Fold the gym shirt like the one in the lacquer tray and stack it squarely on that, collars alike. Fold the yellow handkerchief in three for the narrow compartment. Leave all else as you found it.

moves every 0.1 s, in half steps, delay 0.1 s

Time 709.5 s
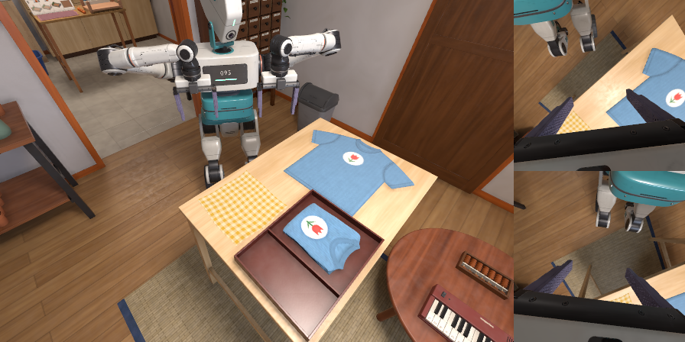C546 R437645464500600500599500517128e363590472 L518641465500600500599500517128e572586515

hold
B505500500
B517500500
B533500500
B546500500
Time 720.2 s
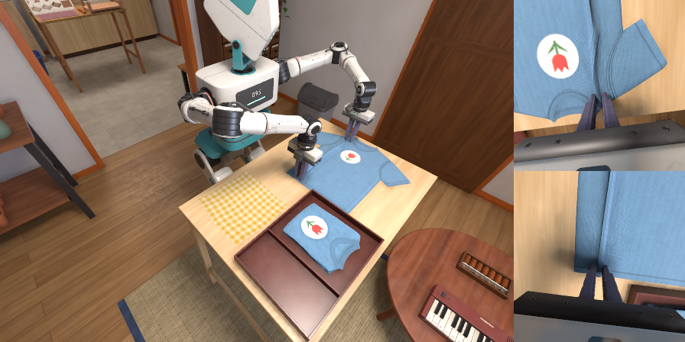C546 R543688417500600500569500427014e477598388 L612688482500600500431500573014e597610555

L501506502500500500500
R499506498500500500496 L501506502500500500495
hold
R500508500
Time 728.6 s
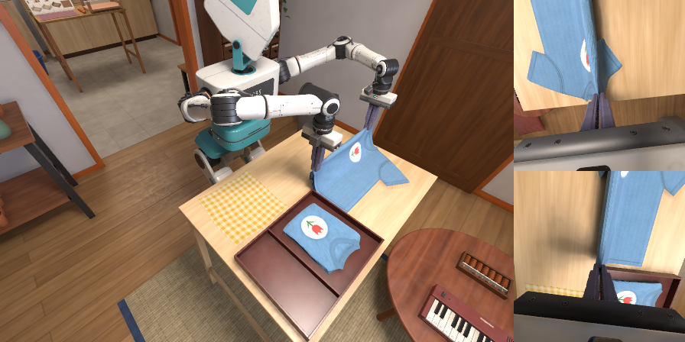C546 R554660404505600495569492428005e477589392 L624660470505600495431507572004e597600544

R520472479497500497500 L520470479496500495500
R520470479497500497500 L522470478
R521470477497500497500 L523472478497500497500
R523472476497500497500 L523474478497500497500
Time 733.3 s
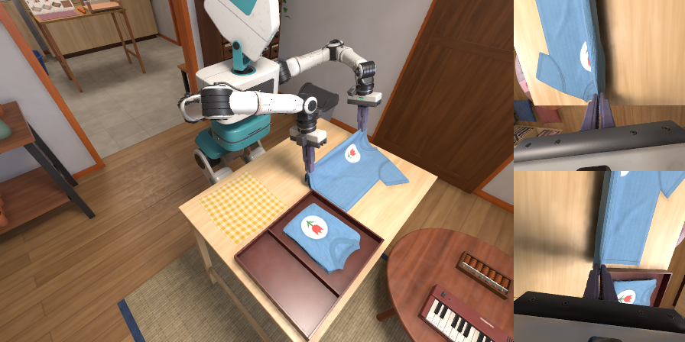C546 R548669410519596480566472430005e471585391 L619669476519596479434528569004e593611564

R482522520497500497500 L482522520497500497500
R482522520497500497500 L481520518
R482520520497500497500e500490506 L481520518497500497500
R481518518497500497500e501488508 L483518517497500497500
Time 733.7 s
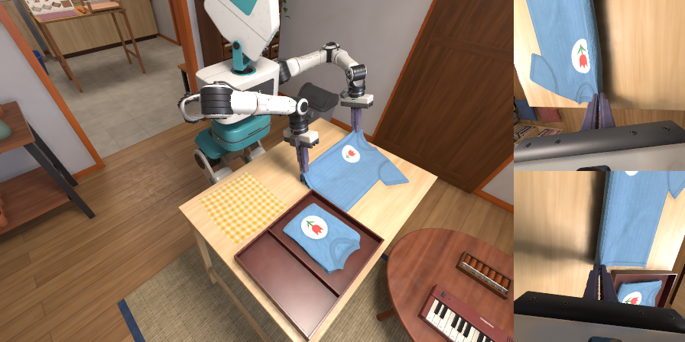C546 R544674414522595477565468431005e471584392 L615674480521595477434531569004e590616570

R481518518497500497500 L482518520496500495500
R481520518497500497500 L482520520496500495500
R484520519497500497500 L483518517497500497500
R483518517497500497500 L483518517497500497500
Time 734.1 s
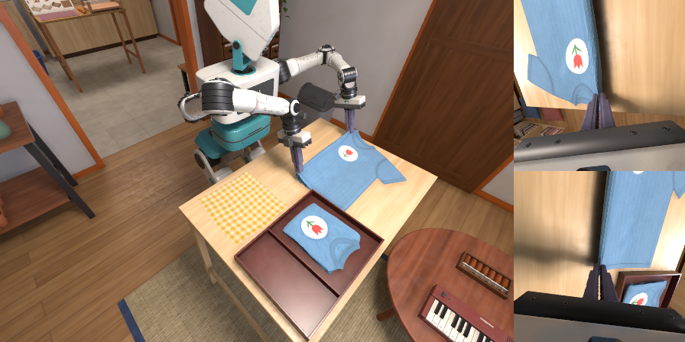C546 R541678418524594474564465432005e472582393 L611678484524594474435535568004e587621576

R481516518497500497500 L483518517497500497500
R481516518496500495500 L481516518497500497500
R483514517496500495500 L483514517496500495500
R485512517497500497500 L485512517496500495500
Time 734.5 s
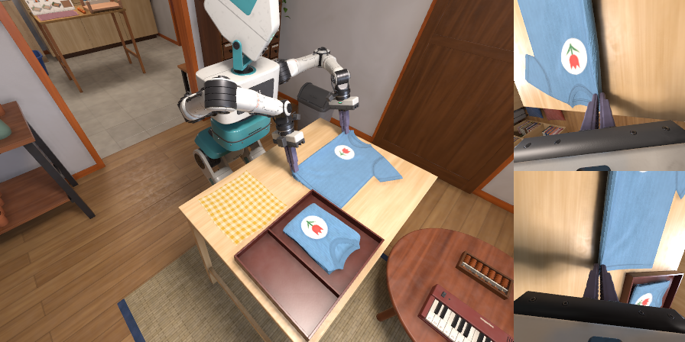C546 R537682422527592471563460433005e473582395 L607681488527592471437539567004e582626582

R485512517497500497500 L485512517497500497500
R484512515 L484510515497500499500
R486510514497500499500 L486510514497500499500
R486510514497500499500 L486510514497500497500e475526519
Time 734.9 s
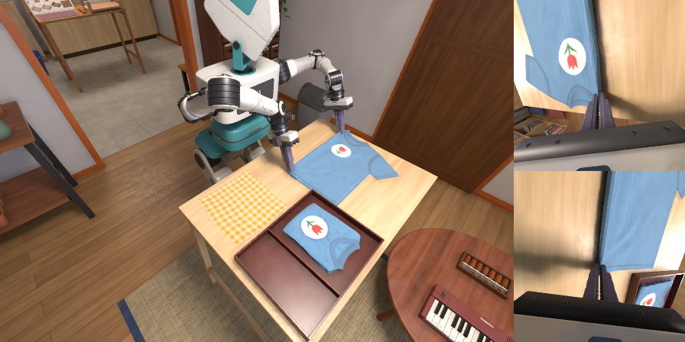C546 R533684426529591469562458434005e476581397 L604684491528591469437542566004e577631587

R487508516497500497500 L486510514e476526520
R486508514 L486508514497500497500e474520517
R488506513497500499500 L490506513e477520513
R487506512497500499500 L493504509e484516509
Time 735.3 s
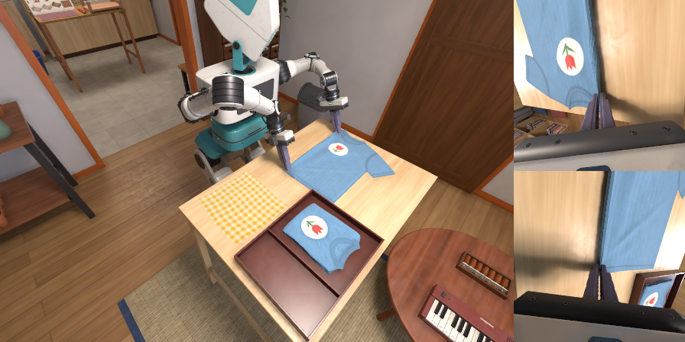C546 R531686429531590467561455435005e478581399 L601686494530590467438544565004e571636590

R492504507 Le493506505
L499502503
hold
hold
R503494501503500501520 L498496501503500501521
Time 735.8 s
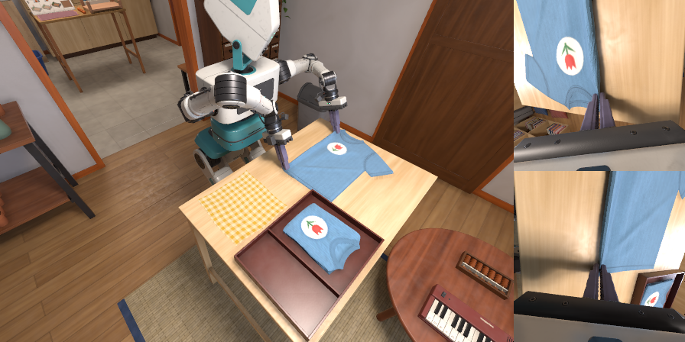C546 R530686430531589467561455435005e479581400 L600686495530590467438544565004e570637591

R503490503506500504540 L496492501505500502540
R503490501506500504500 L498492501505500502540
R500494500504500505500 L500496500503500503540
R501498502503500503500 L501498502503500503540
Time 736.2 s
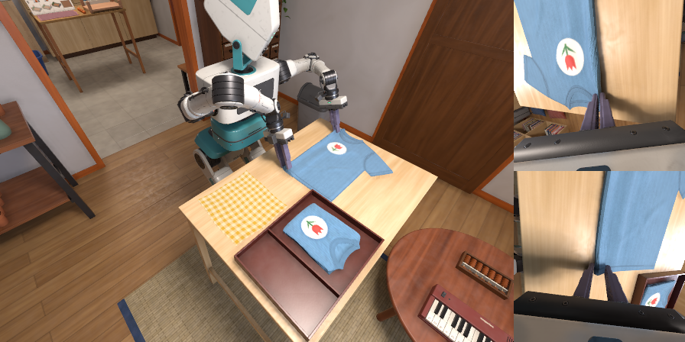C546 R530685430529591470562459434045e477581398 L600685495529591470437541566013e573635589

R501498502503500503500 L498498501503500503522
L500498500
R499496498 L500496500
R500490500503500503500e489492500 L500490500501500504500
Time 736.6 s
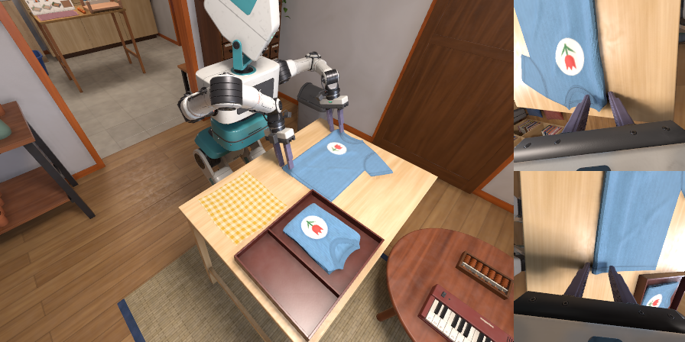C546 R530684430527592472563461433045e476581397 L600684496527592472437539567045e574634588

R498480501506500504500 L498480501504500505500
R498470501507500506500 L499470503507500506500
R498466501507500506500 L498466501507500506500
R501470502507500506500 L500468500507500506500
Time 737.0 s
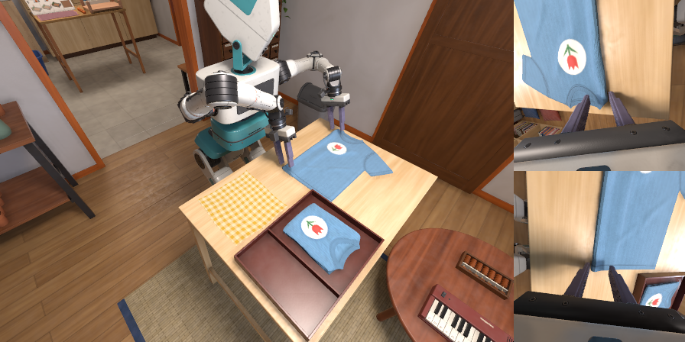C546 R530679431524594476564466431045e472579396 L600679496523594475435534568045e578630586

R500476500505500507500 L500476500507500506500
R500486500 L500488500
R500496500
hold
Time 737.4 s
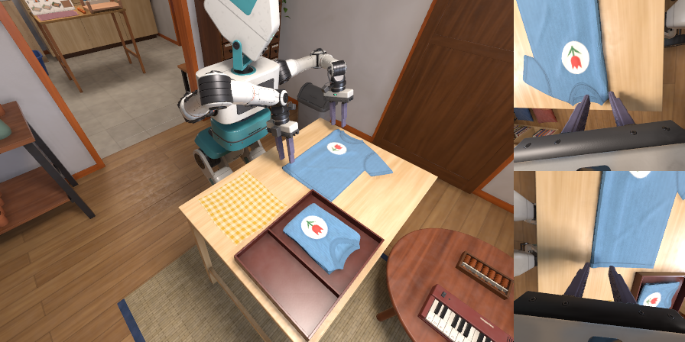C546 R530675431520596479566470431045e470579395 L600675496520595478434530569045e580628583

hold
R520500479506500504500 L520500479504500505500
R539500458509500507500 L540500460509500507500
R545504450510500509500 L545502452510500509500
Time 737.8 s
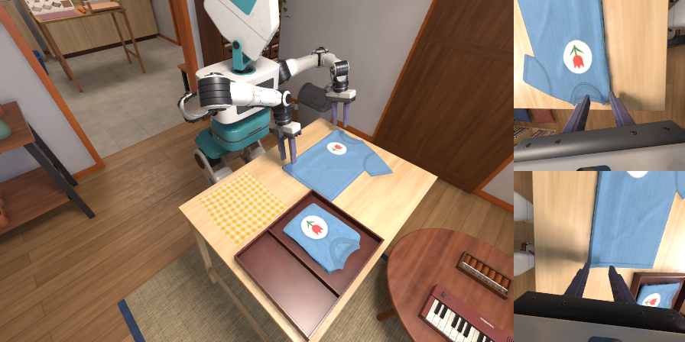C546 R534675426518597482566475430045e470582392 L604675491518597482433525570045e585622578

R542502455508500510500 L540500456510500509500
R541500458507500508500 L539500458509500507500
R539500458509500507500 L539500458507500508500
R535500462509500507500 L536500462507500508500e523464439
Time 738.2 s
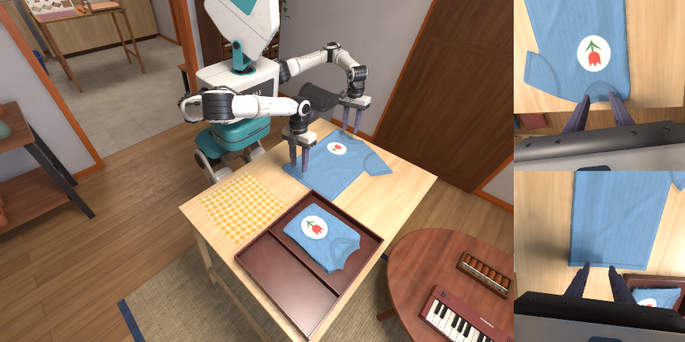C546 R543675417511599489568485428045e472589389 L613675482510599489432515572045e593612563

R533500465509500507500 L535500464509502507500e520464436
R532500466508500510500 L532498468509500507500
R530500468507500508500 L530500468507500508500
R529506471506500504500 L530506468505500507500
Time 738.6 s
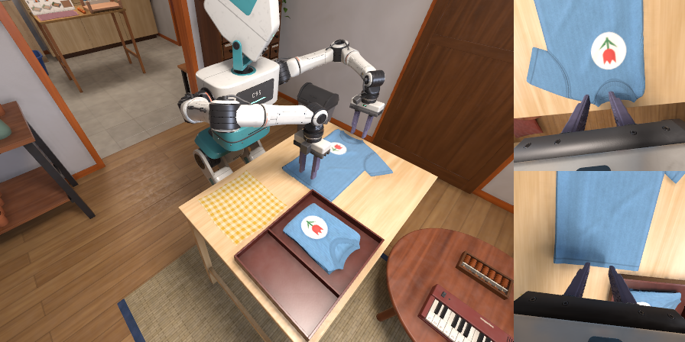C546 R550675409504600496569494427045e477595389 L620675474504600496431505573045e597606549

R529512469503500503500e523516508 L529512469503500503500
R527520470501500504500 L527520472503500501500
R526526474503500503500 L525526475503500501500
R520530481 L518528480503500503500
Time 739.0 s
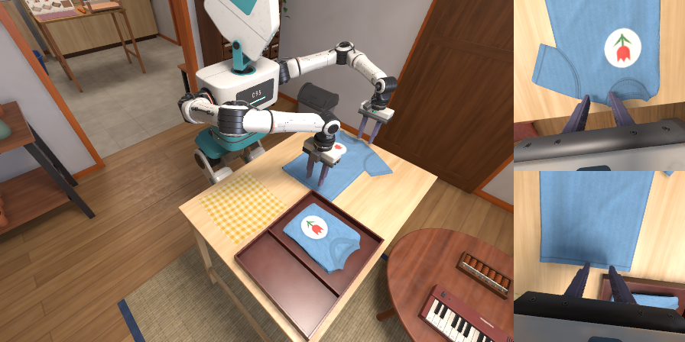C546 R556679403501600500569499427045e482600391 L626679468501600499431501573045e599606539

R512528487503500501500 L514526486
R506522493 L506524493
R502520499 L502520499500500500500
L501512502
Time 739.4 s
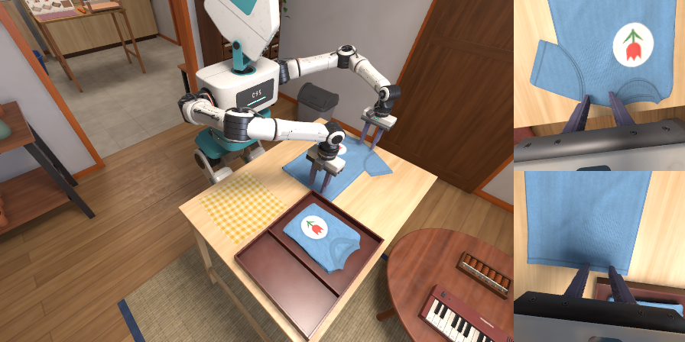C546 R558685401500600501569500427045e484604391 L628685466500600500431500573045e600608535

R500504500
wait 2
L500500500
R500508500498500501500 L501506497
R502514499 L503510497499500498500
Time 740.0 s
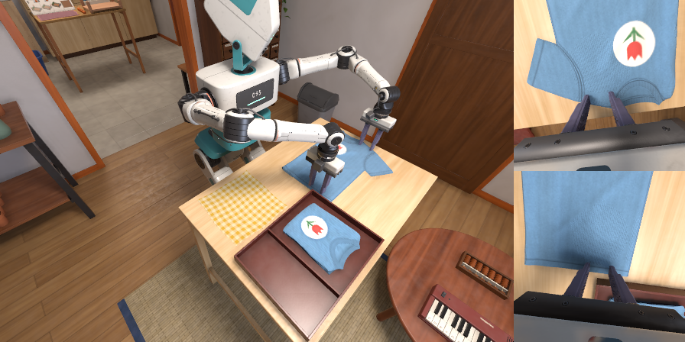C546 R558686401500600500569500427045e484604391 L628686466500600500431500573045e600608535

R503514501
R500508500 L500502500
R500506500 L500502500
L500506500
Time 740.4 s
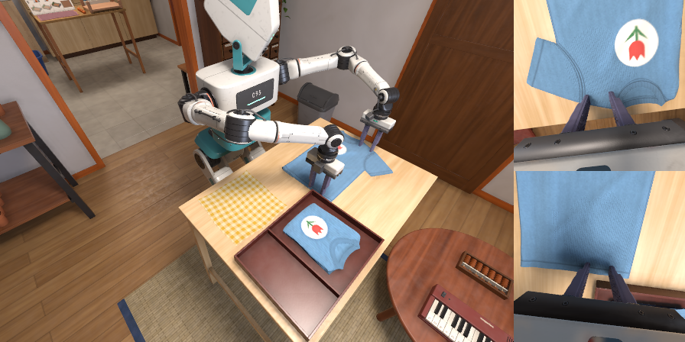C546 R558688401500600500569500427045e485605391 L628686466500600500431501573045e600609535

L500508500
R500506500 L500506500
L500504500
R500508500
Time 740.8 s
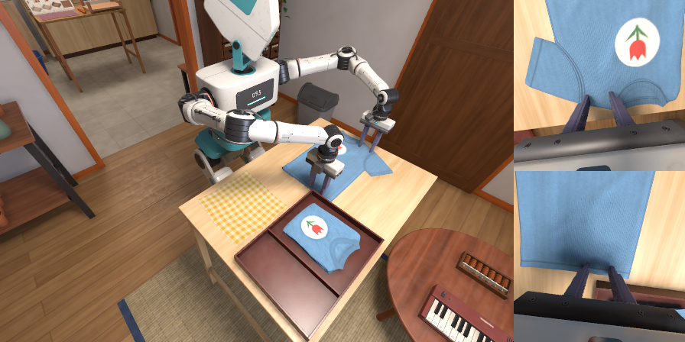C546 R558688401500600500569500427045e485605391 L628688466501600500431501573045e600609535

L500504500
hold
L500506500
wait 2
R500508500501500502490 L500506500500500500490
R500508500501500502490 L500506500500500500490
R500508500500500500490 L500506500501500502490
hold
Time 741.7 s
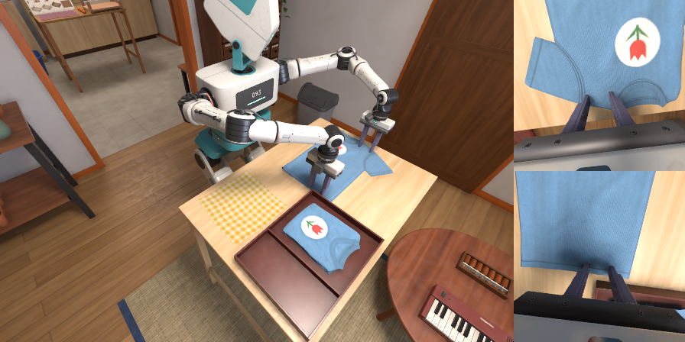C546 R558688401500600500569500427042e485605391 L628688466501600500431501573036e600609535

R498508501500500500504 L502504499500500500503
hold
R499508498501500502497 L502506499502500499496
hold
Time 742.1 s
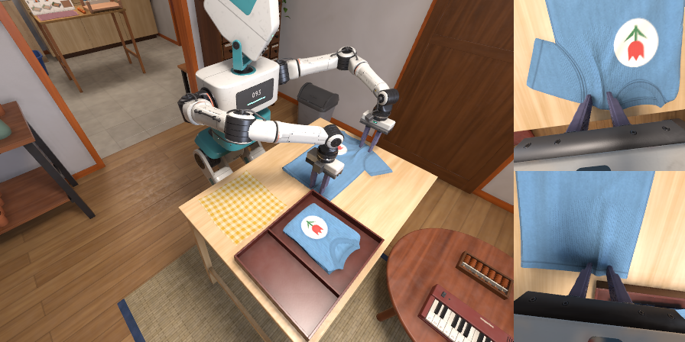C546 R558688401500600500569500427035e485605391 L628688466500600500431500573036e600609534

L501506502500500500500
R498508501 L501508502
hold
hold
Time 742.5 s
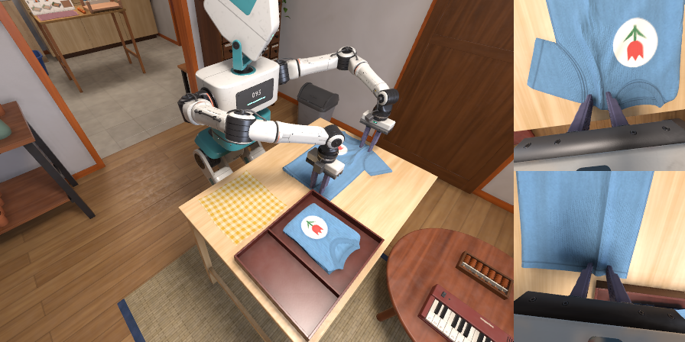C546 R558688401500600500569500427033e485605391 L628688466500600500431500573032e600609535

R498508501500500500492 L500506500500500500493
hold
hold
hold
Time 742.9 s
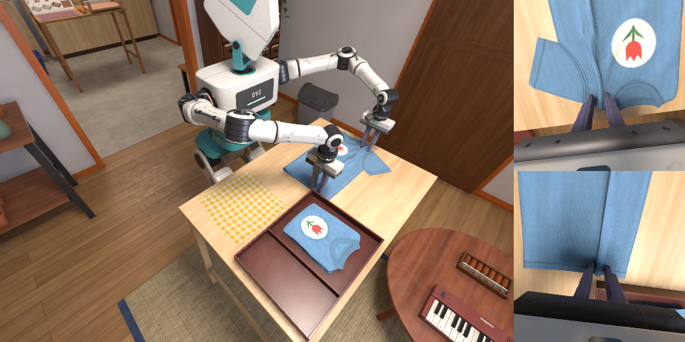C546 R558688401500600500569499427025e485605391 L628688466500600500431500573025e600609535

R500508500501500502495 L502508499500500500494
hold
L501506502
hold
R500508500500500500492 L500508500502500499493
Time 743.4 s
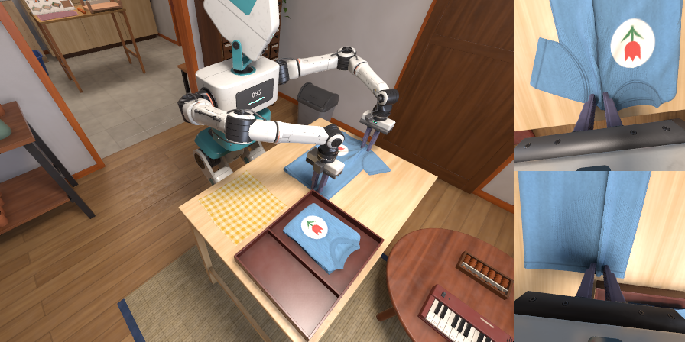C546 R558688401500600500569500427020e486605391 L628688466500600500431501573019e600609535

hold
hold
hold
R499508498500500500494 L501506502501500502494
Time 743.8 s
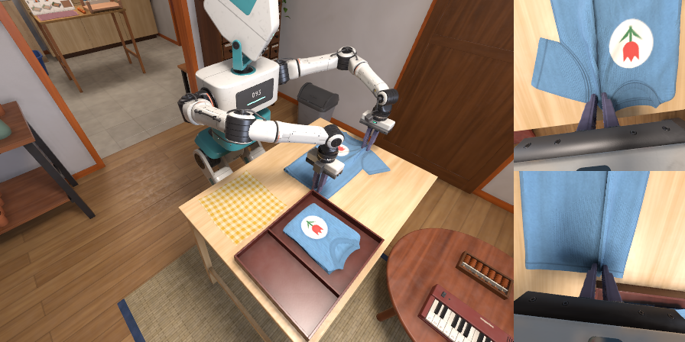C546 R558688401500600499569500427013e485605391 L628688466501600500431501573013e600609535

R499508498500500500494 L501506502501500502494
L500508500500500500500
hold
hold
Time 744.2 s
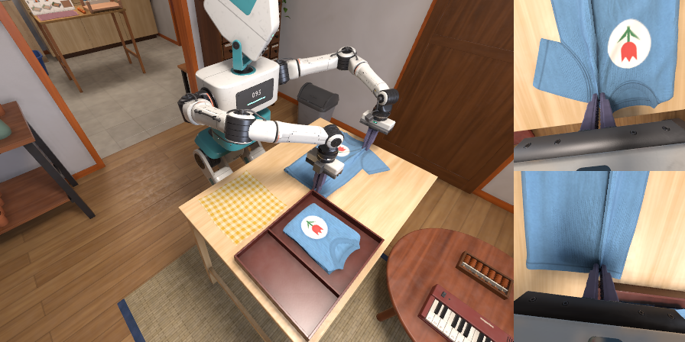C546 R558688401500600499569499427006e485605391 L628688466501600500431501573005e600609535

R499506498
hold
R499508498
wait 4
R499508498501500502500
hold
hold
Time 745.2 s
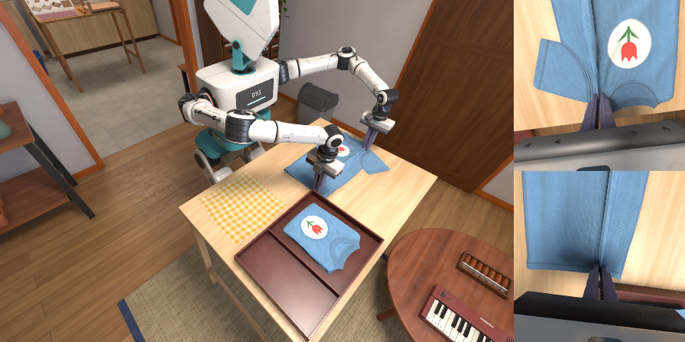C546 R558688401500600500569500427005e485605391 L628688466501600500431501573005e600609535

hold
hold
hold
hold
hold
hold
hold
R499506498
hold
R499508498
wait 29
R497504499 L501502504
R495498498 L502496506501500502500
R493490499500498500500 L500490506
R493480503 L497480508
R493472505 L495472509
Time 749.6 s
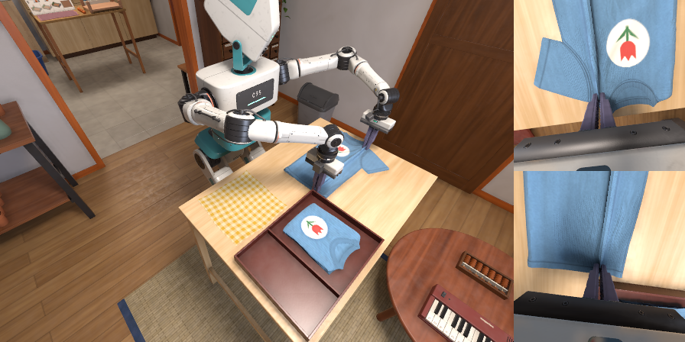C546 R557686401500600500569500428005e484604390 L628686467500600500431500573005e600609536

R492466507 L495464509
R491456510 L491456510
R487450512 L488450513
R484450515 L486450514
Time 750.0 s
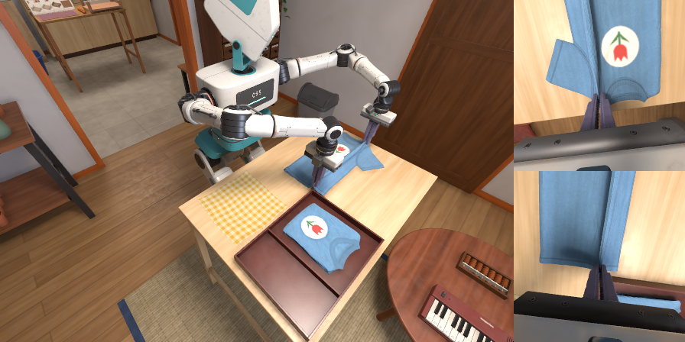C546 R555677403500600500569500428005e481599390 L626677469500600500431500573005e599606540

R485450517 L484450515501500502500
R483452517501500502500 L483452517
R480454519503500503500 L480454521503500503500
R478456522503500503500 L479456523
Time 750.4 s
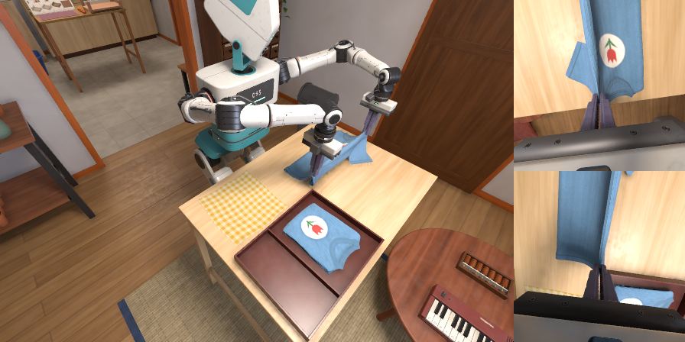C546 R552667407500600500569501428005e478593391 L623666473499600500431499573005e598603544

R477458524 L477458524503500503500e490482519
R474460527501500504500 L474460527
R472462526503500503500 L474462527503500501500
R473466528503500503500e483474505 L474466527503500503500
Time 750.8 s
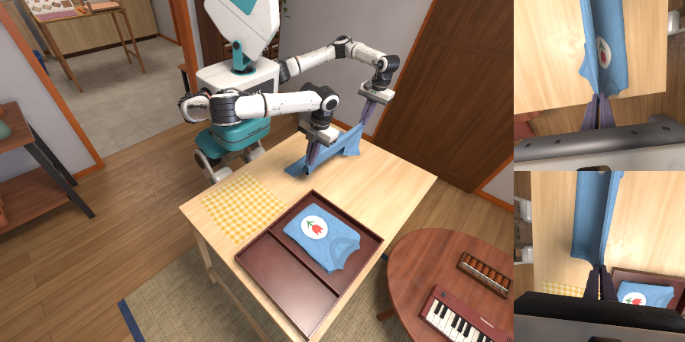C546 R546657412498600502569503428005e475588391 L617657478498600502431497573005e596601548

R473468530 L473468528503500503500
R473470530501500504500 L471470531503500503500
R471472529503500503500 L470474532503500503500
R471478529503500503500 L471478531503500503500
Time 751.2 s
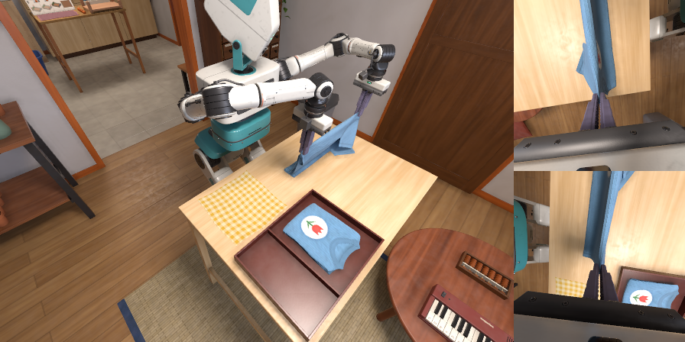C546 R540650419496600504569505428005e471583392 L611650485496600504431495573005e594600553

R471484529503500503500 L473484530
R474490527 L476490527
R475494525 L475494525503500503500
R477496524501500502500 L477496524
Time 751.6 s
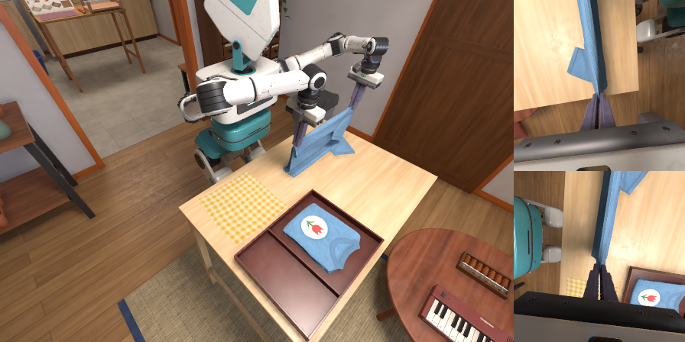C546 R534647425495600505569507428005e468581392 L605647491495600505432493573005e593602558

R479498523 L479498523
R478498522501500502500 L478498522
R480498519503500501500 L480498521501500502500
R481502518 L484502519
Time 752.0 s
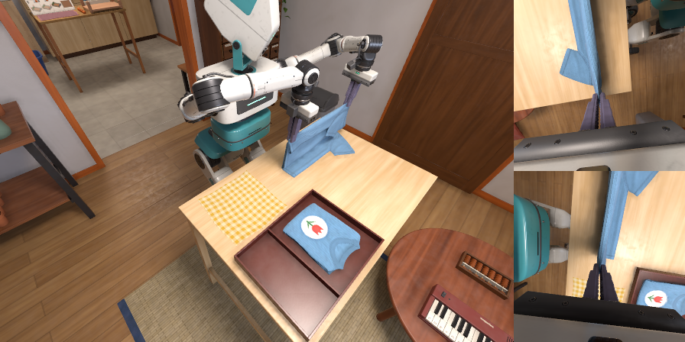C546 R529646430494600506569508428005e466580392 L600646496494600506432492572005e592604562

R485508517501500502500 L485508517
R491506510
hold
L500500500
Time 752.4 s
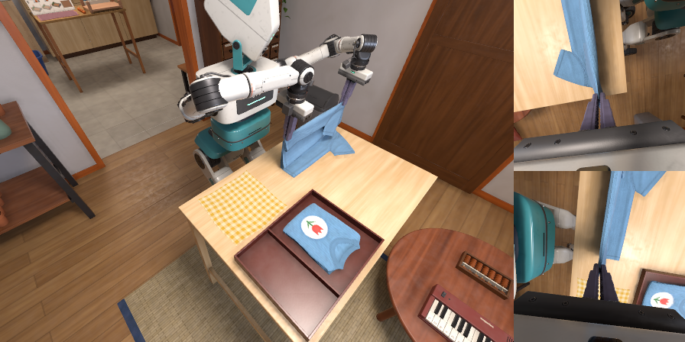C546 R527647433494600506569509428005e466580392 L598647499494600506432491573005e591606564

hold
L500500500
hold
hold
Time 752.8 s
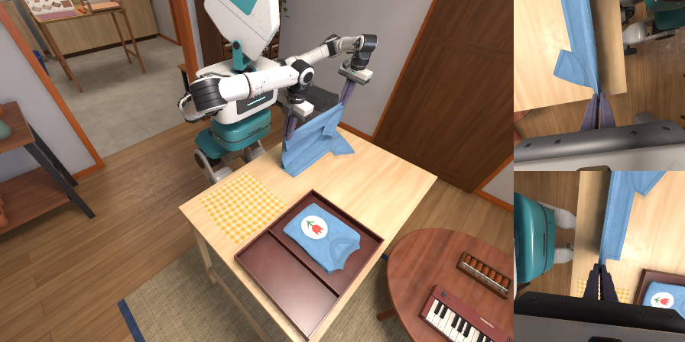C546 R527647433494600506569509428005e466580392 L598647499494600506432491572005e591606564

hold
hold
hold
hold
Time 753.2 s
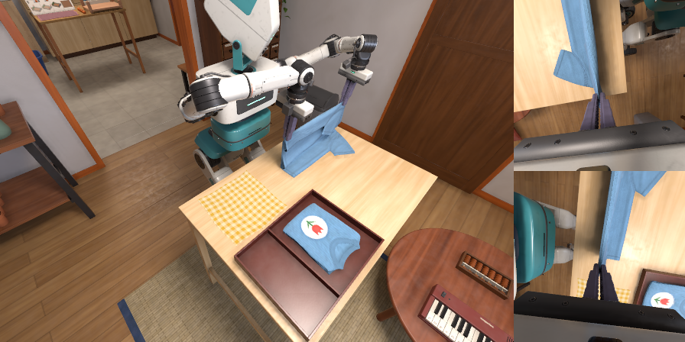C546 R527647433494600506569509428005e466580392 L598647499494600506432491572005e591606564

hold
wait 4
R494504507 L494504507502500499500
R489506511 L487508512
R489508511499502498500 L489508511
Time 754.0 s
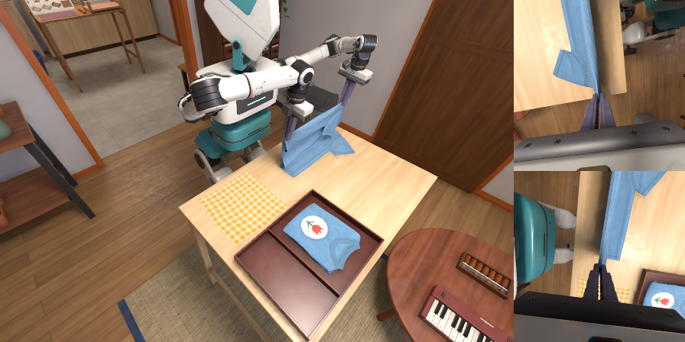C546 R526648434493600506569509428005e465580391 L597648500494600507432491572005e591607565

R494508507e494494502 L494508507
R500510500e498498501 L499510503
R503512497501500502500e504504499 L504512499503500501500
R506512493503500503500 L508514493
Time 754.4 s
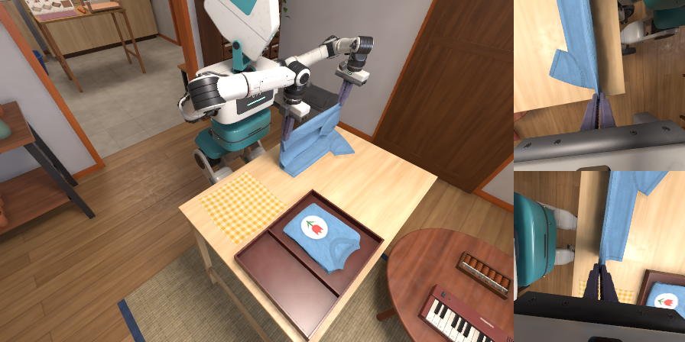C546 R525650435494600506568508427005e465579391 L596650501494600507432491572005e591608566

R509512490 L509514490501500502500
R512512487501500502500 L510512487501500502500e503490490
R513512484501498502500 L514510486503500501500
R516510481503500501500 L519508482503500501500
